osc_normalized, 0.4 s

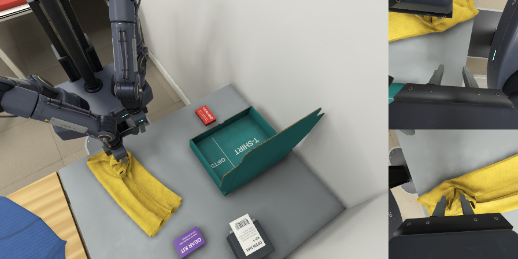R 376 -32 62, 0 0 -100, 100 0 0, 34. L 311 89 112, 0 0 -100, -100 0 0, 46. Base. Camera 887 -8 985, -43 27 -86, 53 85 0

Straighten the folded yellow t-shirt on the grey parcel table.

[-0.026, -0.153, 0.153, 0.000, 0.000, 0.000, 0.05, 0.000, 0.000, 0.000, 0.000, 0.000, 0.000, 0.16, 0.000, 0.000, 0.000]
